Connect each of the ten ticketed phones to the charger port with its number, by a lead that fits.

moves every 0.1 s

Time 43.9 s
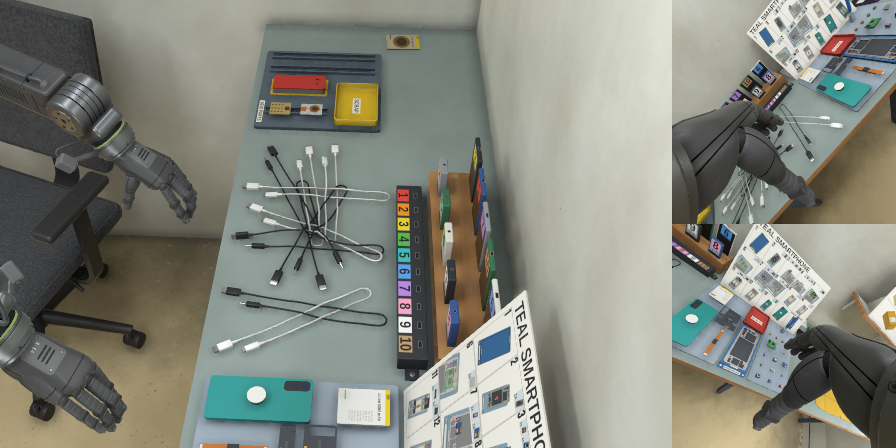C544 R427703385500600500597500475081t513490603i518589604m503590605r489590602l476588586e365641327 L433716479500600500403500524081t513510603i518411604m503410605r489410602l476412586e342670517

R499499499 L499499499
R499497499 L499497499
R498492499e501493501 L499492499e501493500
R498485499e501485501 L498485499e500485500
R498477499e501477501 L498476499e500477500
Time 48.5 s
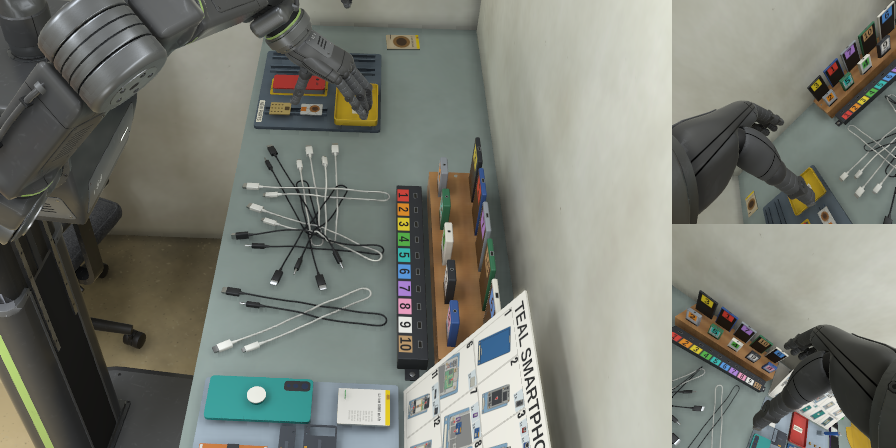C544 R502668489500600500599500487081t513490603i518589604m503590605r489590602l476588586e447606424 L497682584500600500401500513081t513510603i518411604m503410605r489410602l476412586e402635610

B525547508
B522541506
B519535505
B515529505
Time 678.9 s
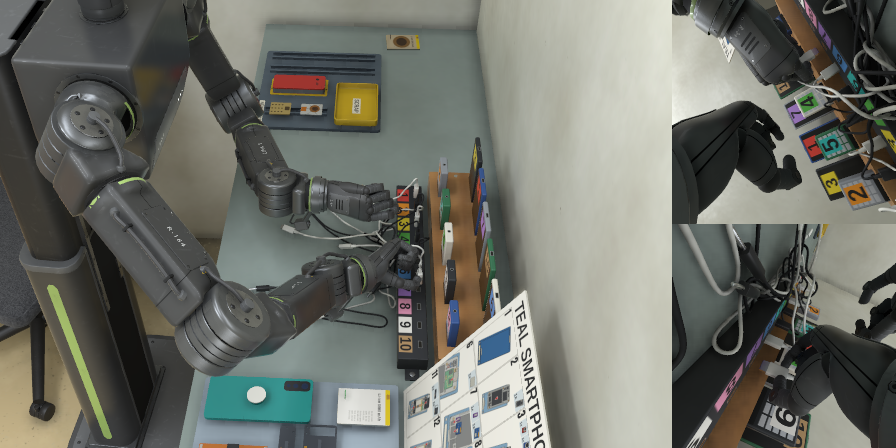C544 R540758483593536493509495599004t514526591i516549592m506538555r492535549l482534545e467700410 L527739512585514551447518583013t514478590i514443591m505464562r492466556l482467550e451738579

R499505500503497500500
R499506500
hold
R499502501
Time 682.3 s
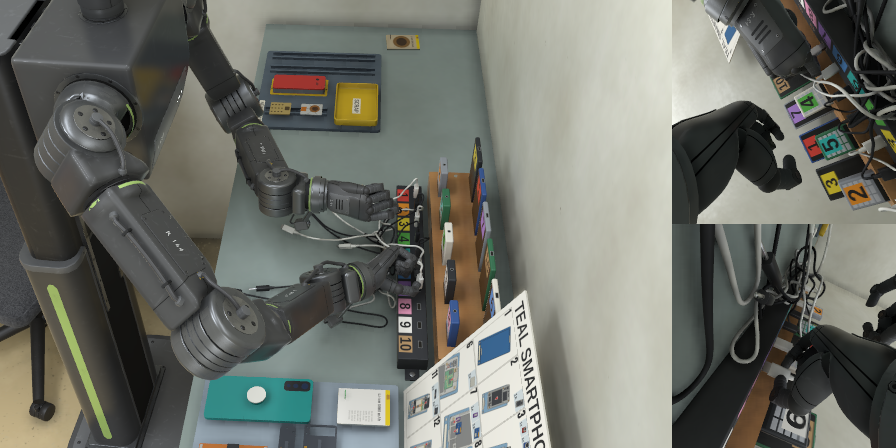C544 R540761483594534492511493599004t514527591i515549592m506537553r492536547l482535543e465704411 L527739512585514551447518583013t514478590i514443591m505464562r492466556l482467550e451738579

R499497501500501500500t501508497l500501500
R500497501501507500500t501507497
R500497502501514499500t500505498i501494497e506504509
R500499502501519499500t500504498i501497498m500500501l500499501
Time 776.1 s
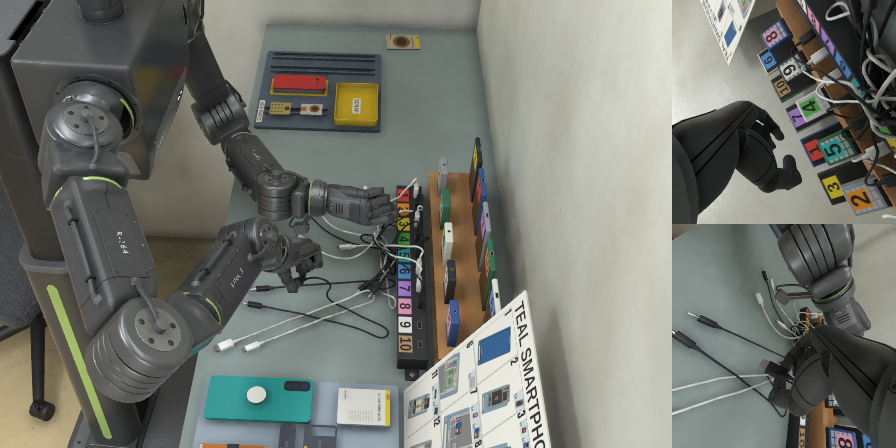C544 R491750472531594487537500593005t515526590i515549592m505537553r492536548l482535543e447683390 L527739510584514552446517583013t514478590i514443591m505464562r492466556l482467550e445741573

R531498489491500476500 L499498495
R531501490491499477500 L499496492
R531503490491499476500e502511504 L498496490
R532504491491498476500e502512504 L498496489500500499500
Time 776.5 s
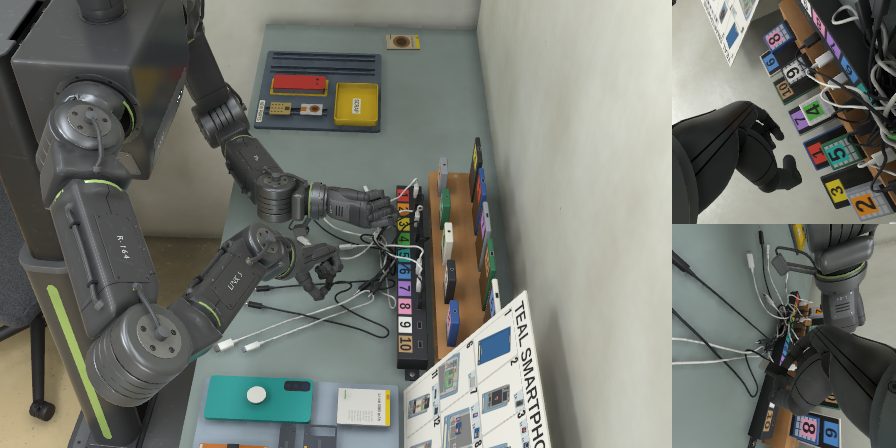C544 R502750468554581479536500593005t515526591i515549592m505537553r492536547l482535543e446687390 L527739507584514552446517583013t514478590i514443591m505464562r492466556l482467550e445741571

R533505491491497476500 L498496487
R534505492492495477500 L498497486
R535506492493493477500 L498498484
R537506493493491477500 L498499483
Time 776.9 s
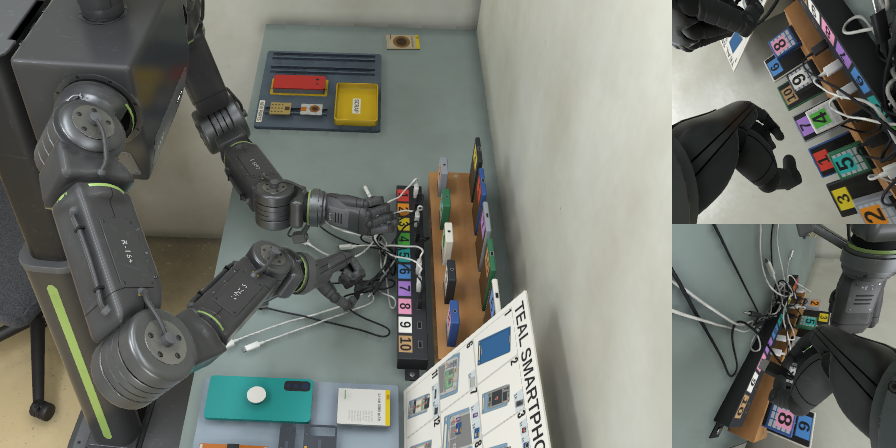C544 R514752465575563477530499595005t515526591i515549592m505537553r492536547l482535543e446691392 L527738502584514552446517582013t514478590i514443591m505464562r492466556l482467550e446742566

R538506494494490478500 L498499483
R538506495494489479500 L499500484
R537507495495488481500 L499501486
R536508497496488485500e504518510 L499502487
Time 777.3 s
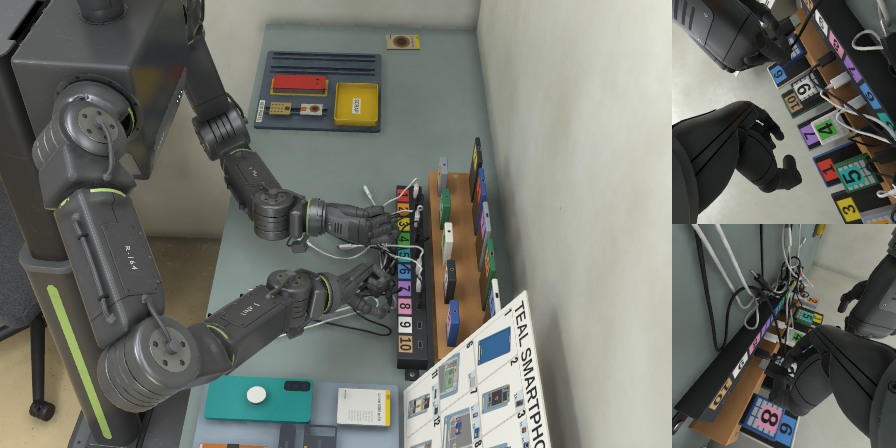C544 R528753463589542484518499598005t515526591i515549592m505537553r492536547l482535543e446697394 L527738496584514552446517582013t514478590i514443591m505464562r492466556l482467550e446741561

R535509497497488489500 L498503489
R531509499498489494500 L498503490
R526508500499491497500 L498503492
R516505500499494499500 L499502495
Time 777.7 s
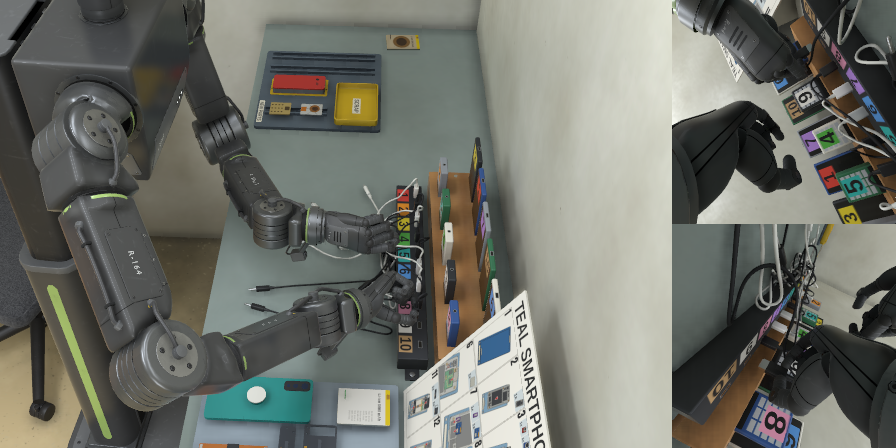C544 R538756463593535494506500600005t515526591i515549592m505537553r492536547l482535543e448703398 L526739493584514552446517583013t514478590i514443591m505464562r492466556l482467550e447741558

R508503500t500506497i501494497r500500499
R502500500t500504498i501496498 L499500500
Rm500500501r500500501l500500501
R499499502500500500500m500500502
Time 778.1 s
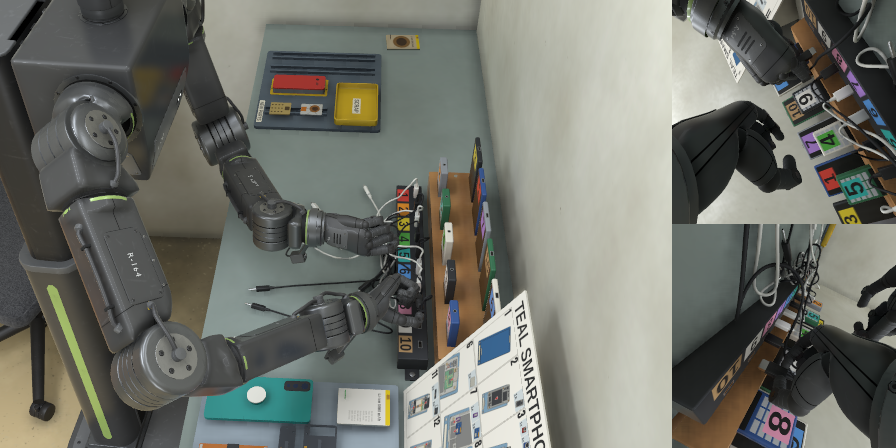C544 R540757463594535496504500600005t514526590i515549592m505537553r492536548l482535543e447705399 L526739492584514552446517583013t514478590i514443591m505464562r492466556l482467550e447741557

Rr500499502
R499499501
hold
hold
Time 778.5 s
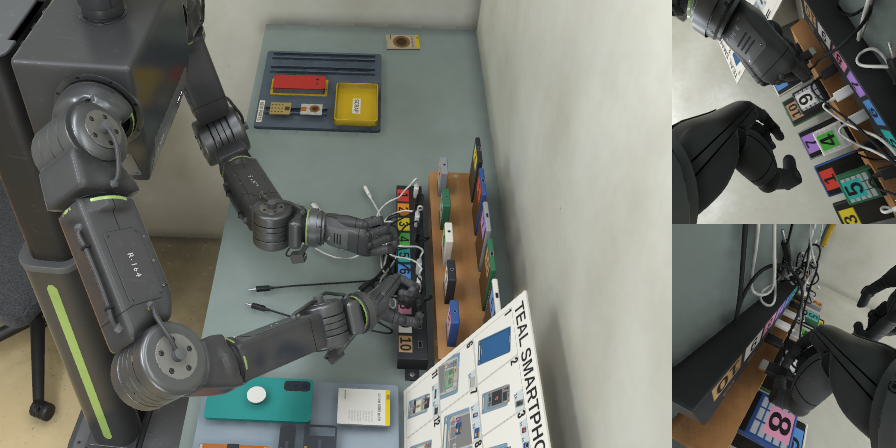C544 R540757463593535496504500600005t514526590i516549592m505537555r492535549l482535544e447705399 L526739492584514552446517583013t514478590i514443591m505464562r492466556l482467550e447741557

hold
hold
hold
hold
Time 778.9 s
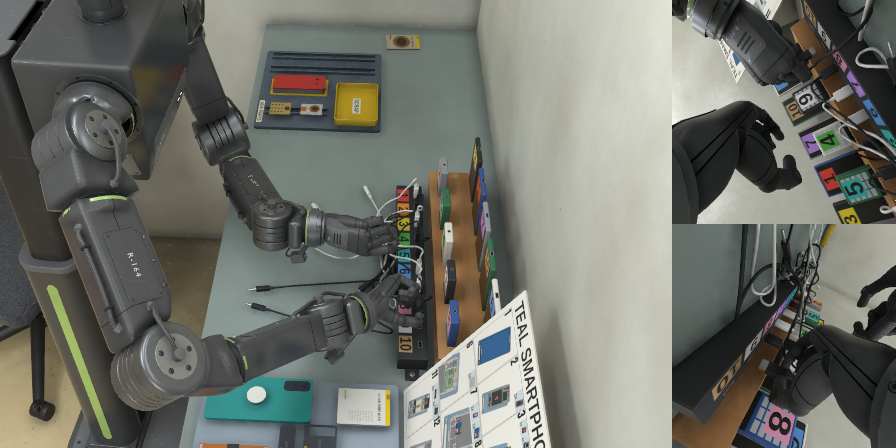C544 R540757463593535496504500600005t514526590i516549592m505537555r492535549l482535544e447705399 L526739492584514552446517583013t514478590i514443591m505464562r492466556l482467550e447741557

hold
hold
hold
hold
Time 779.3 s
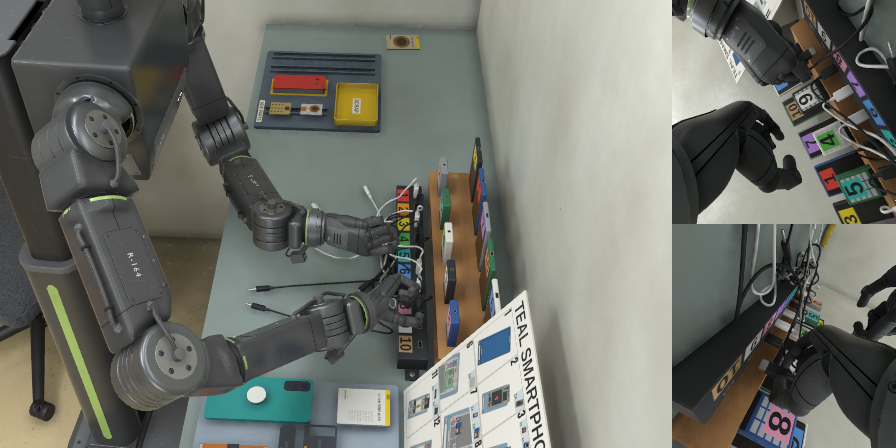C544 R540757463593535496504500600005t514526590i516549592m505537555r492535549l482535544e447705399 L526739492584514552446517583013t514478590i514443591m505464562r492466556l482467550e447741557

hold
R499499502e508491499
Re515483498
Re521477498
Re521476498
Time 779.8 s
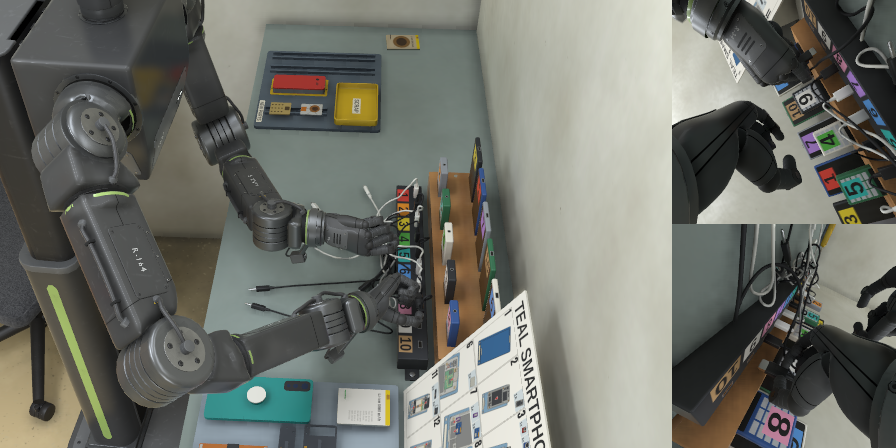C544 R540757463594535496504500600005t514526590i516549592m505537555r492535549l482535544e451701399 L526739492584514552446517583013t514478590i514443591m505464562r492466556l482467550e447741557

Re522476500
Re521476501
hold
hold
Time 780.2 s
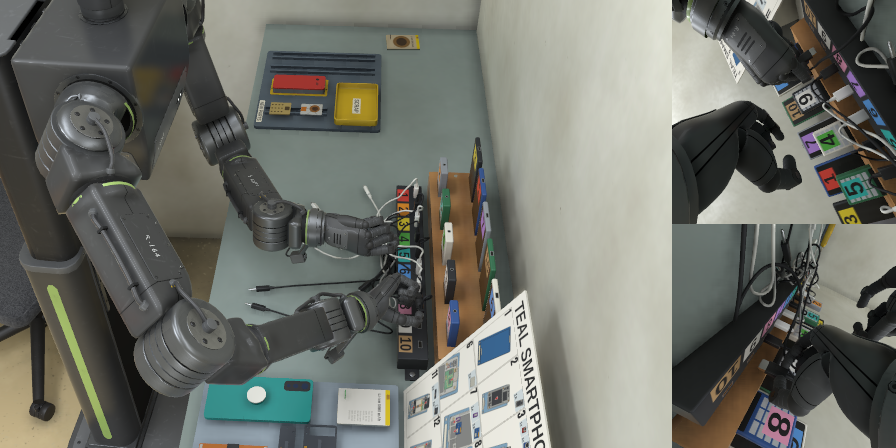C544 R540757463594535496504500600005t514526590i516549592m505537555r492535549l482535544e457694399 L526739492584514552446517583013t514478590i514443591m505464562r492466556l482467550e447741557

hold
hold
hold
R500500501500501501500
R500501501501503502500
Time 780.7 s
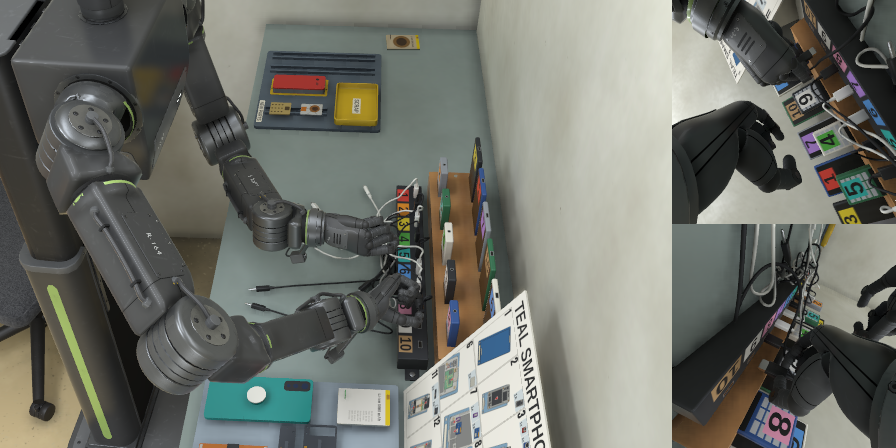C544 R540757463593536495505500600005t514526590i516549592m505537555r492535549l482535544e458693399 L526739492584514552446517583013t514478590i514443591m505464562r492466556l482467550e447741557

R501502501502504504500
R500502501502505505500
R500503502502505505500
R500503502502505504500
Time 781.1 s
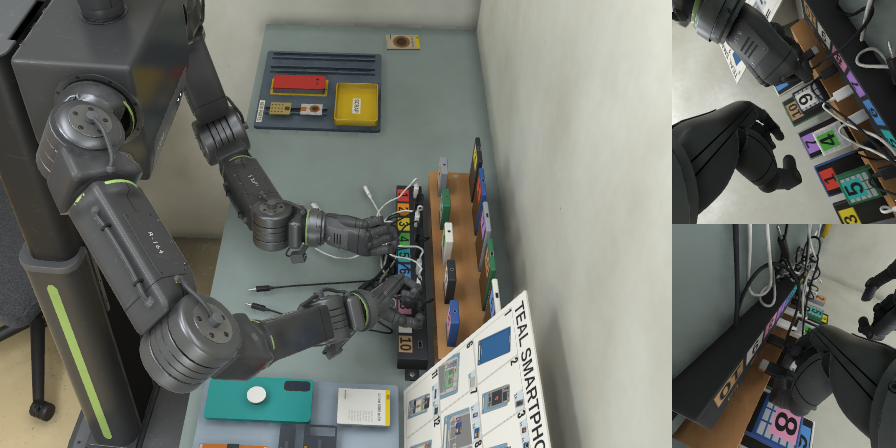C544 R540758463591541491510498599005t514526590i516549592m505537555r492535549l482535544e459693400 L526739492584514552446517583013t514478590i514443591m505464562r492466556l482467550e447741557

R500504502
R500504501501503501500
hold
hold
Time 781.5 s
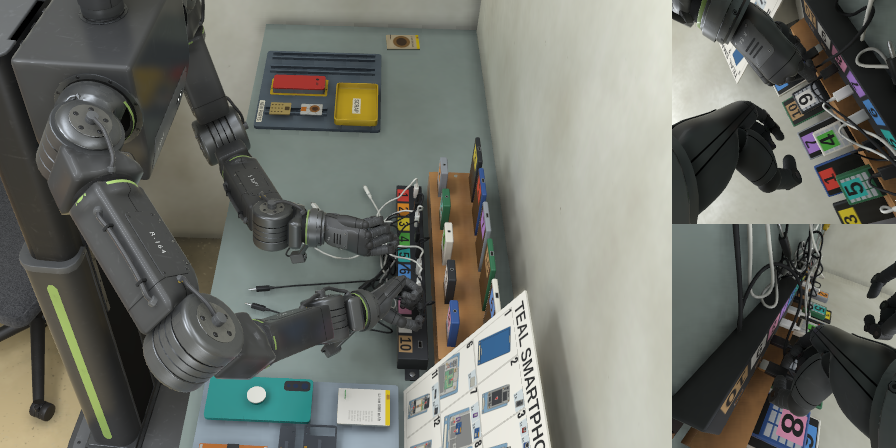C544 R540759463590542489514497599005t514526590i516549592m505537555r492535549l482535544e459694400 L526739492584514552446517583013t514478590i514443591m505464562r492466556l482467550e447741557

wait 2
R499500501500500498500
R498500502499500495500
R497500502499500493500e500505502
R497500502499500493500
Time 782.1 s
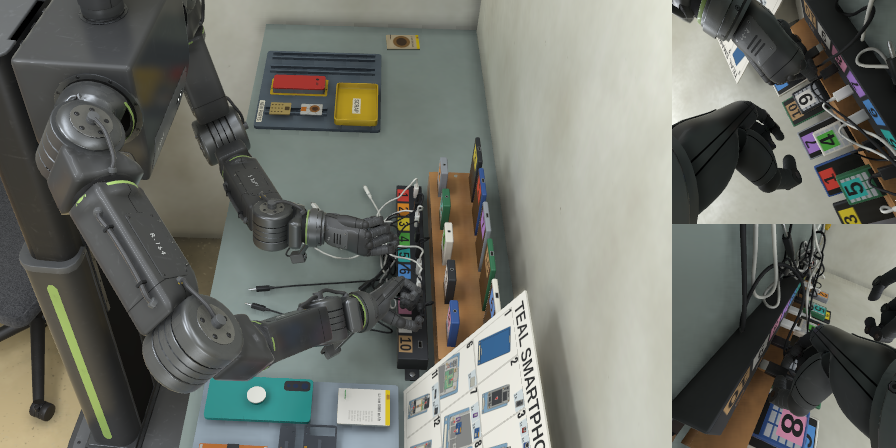C544 R540760463592539489514497599005t514526590i516549592m505537555r492535549l482535544e459695401 L526739492584514552446517583013t514478590i514443591m505464562r492466556l482467550e447741557

hold
R498500501500500497500
R499499501
hold
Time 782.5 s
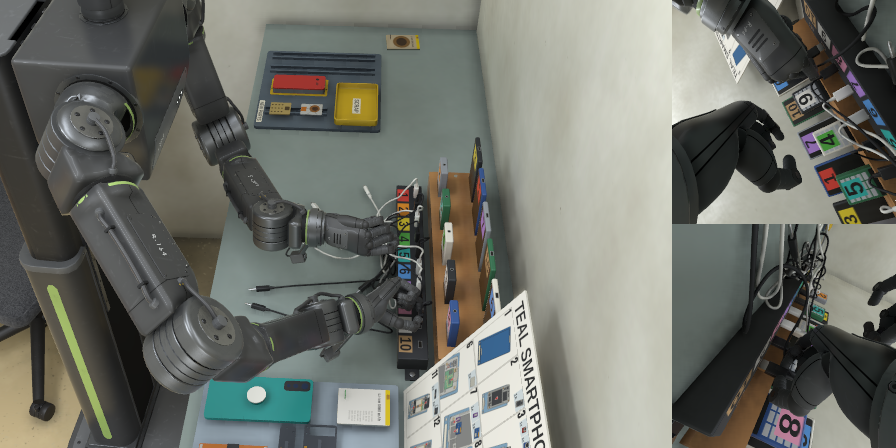C544 R540760463593535489513496599005t514526590i516549592m505537555r492535549l482535544e459696401 L526739492584514552446517583013t514478590i514443591m505464562r492466556l482467550e447741557

hold
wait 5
R499499501500501500500
R499499501500502500500
R499500501
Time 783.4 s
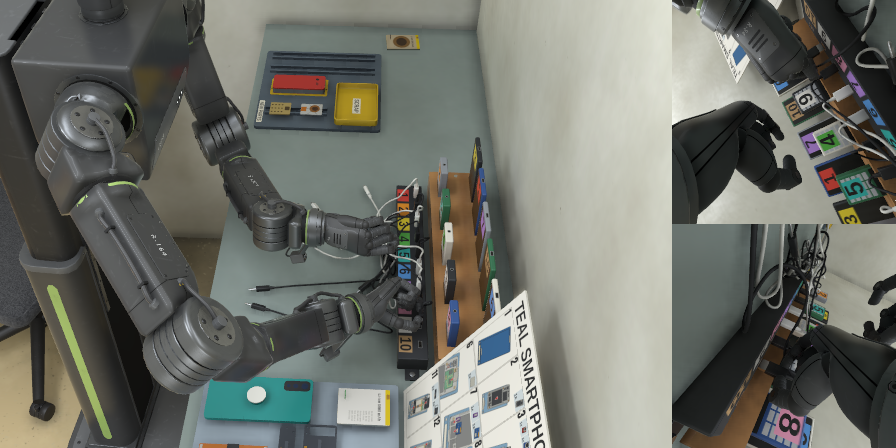C544 R540760463593534487515496599005t514526590i516549592m505537555r492535549l482535544e459696401 L526739492584514552446517583013t514478590i514443591m505464562r492466556l482467550e447741557

R499501501
R499502501500501499500
R499502501
R499502501
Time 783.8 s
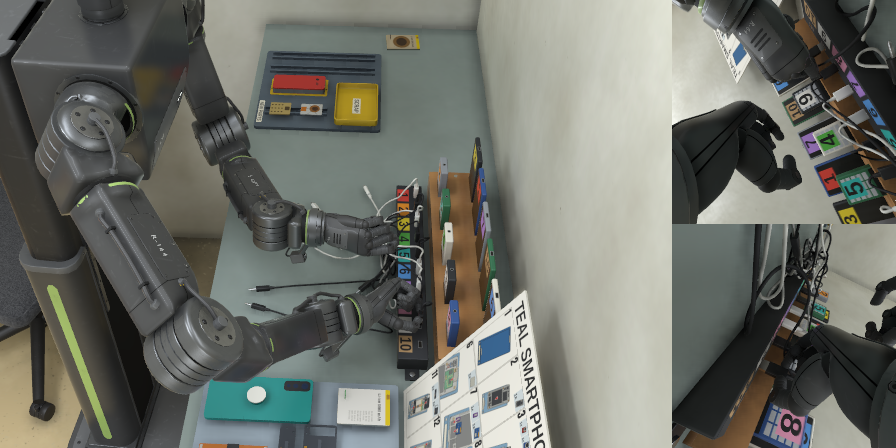C544 R540760463593534487516496599005t514526590i516549592m505537555r492535549l482535544e459697401 L526739492584514552446517583013t514478590i514443591m505464562r492466556l482467550e447741557

R499501501500500500500
Rm500500501l501499501
Rt501506498i501495497l501500500
Ri501494497m500500499r500501499
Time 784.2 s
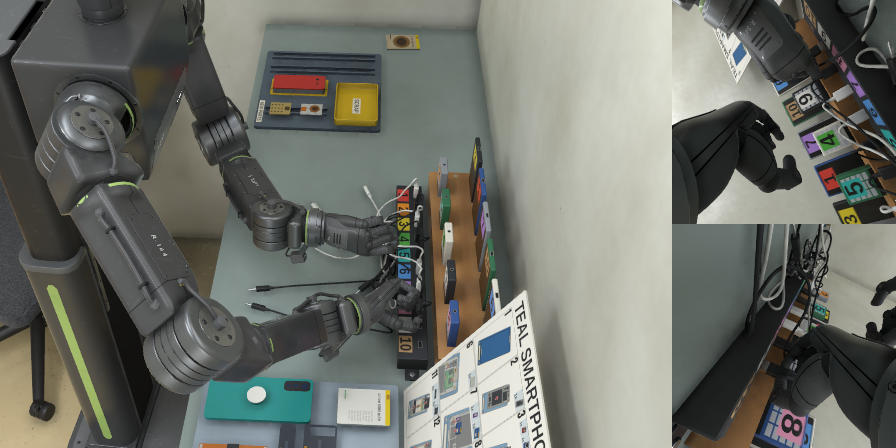C544 R540760463593534487516496599005t514526590i516549592m505537555r492535549l482534544e459697402 L526739492584514552446517583013t514478590i514443591m505464562r492466556l482467550e447741557

Rt501507498i501493497l500501499
Rt501508497i501492496m500500498r500501498
Rt503515492i503486491m500500499r499500500
R499500500500498500500t504524485i505478483m500500501
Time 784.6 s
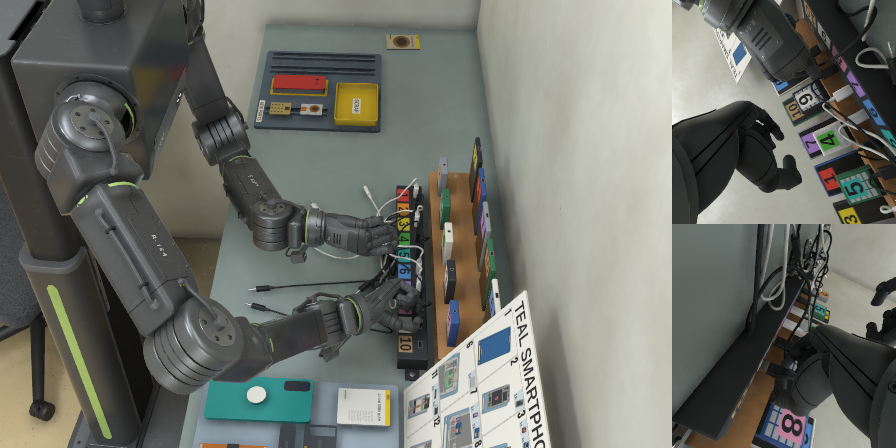C544 R540760463593534487516496599004t514526590i515549592m505537553r491536548l482535543e459697402 L526739492584514552446517583013t514478590i514443591m505464562r492466556l482467550e447741557

R499500499500497500500t506529479i507475477m500500501
R499502499500496500500m500500499r500500499
R500503499i507474476
R500504500500501500500t505528478l500500499
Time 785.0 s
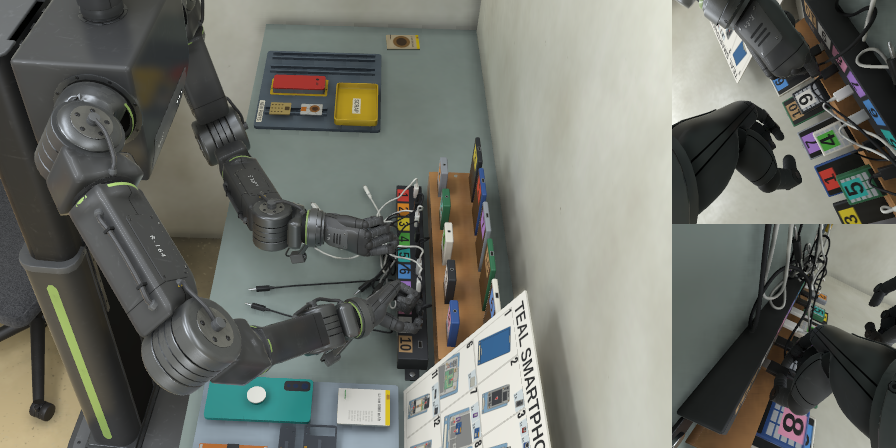C544 R540761463594534490512496599003t514528591i515550592m505537553r491536548l482535543e459697401 L526739492584514552446517583013t514478590i514443591m505464562r492466556l482467550e447741557

R499505500500503500500i507473476
R498506500
R498507500500500501500
R499506499
